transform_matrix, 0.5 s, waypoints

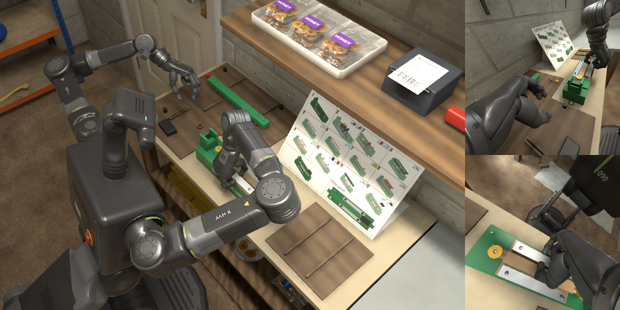R 418 -39 870, 39 -6 -92, -91 -14 -38, 8, tips 17 30 107, 18 61 108, 6 45 63, -10 43 56, -22 42 51. L 418 310 948, -12 -51 -85, -85 49 -18, 35, tips 15 -22 124, 23 -72 125, 6 -72 125, -10 -40 66, -22 -39 59. Base. Camera -15 -746 2000, 32 55 -77, 86 -51 0
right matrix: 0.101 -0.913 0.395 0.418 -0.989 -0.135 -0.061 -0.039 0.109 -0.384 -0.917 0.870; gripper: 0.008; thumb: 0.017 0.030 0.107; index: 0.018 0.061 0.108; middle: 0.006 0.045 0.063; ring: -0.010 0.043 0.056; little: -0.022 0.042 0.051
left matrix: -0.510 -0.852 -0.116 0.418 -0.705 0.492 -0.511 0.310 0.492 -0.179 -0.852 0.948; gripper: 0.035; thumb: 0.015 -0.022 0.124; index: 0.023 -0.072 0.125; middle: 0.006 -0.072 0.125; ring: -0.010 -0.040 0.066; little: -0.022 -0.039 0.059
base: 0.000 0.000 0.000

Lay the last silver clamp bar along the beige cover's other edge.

right matrix: 0.087 -0.914 0.397 0.418 -0.988 -0.131 -0.084 -0.039 0.129 -0.385 -0.914 0.868; gripper: 0.000; thumb: 0.017 0.035 0.103; index: 0.020 0.054 0.105; middle: 0.006 0.045 0.064; ring: -0.010 0.043 0.057; little: -0.021 0.042 0.051
left matrix: -0.515 -0.850 -0.114 0.418 -0.709 0.497 -0.501 0.310 0.482 -0.177 -0.858 0.948; index: 0.023 -0.071 0.125
